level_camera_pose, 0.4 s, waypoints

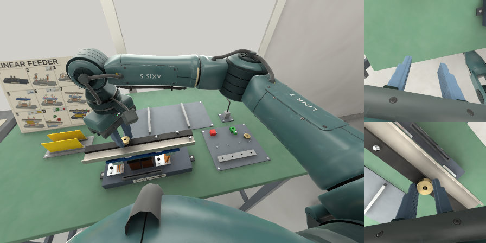R -169 324 253, 1 100 -1, -41 0 -91, 26. L -463 257 133, -1 100 1, 97 1 -25, 45. Base. Head -11 45. Camera 490, 0 71 71, 100 0 0
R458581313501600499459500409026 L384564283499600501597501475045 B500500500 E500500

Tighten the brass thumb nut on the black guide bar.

R458581313501600500403501475014
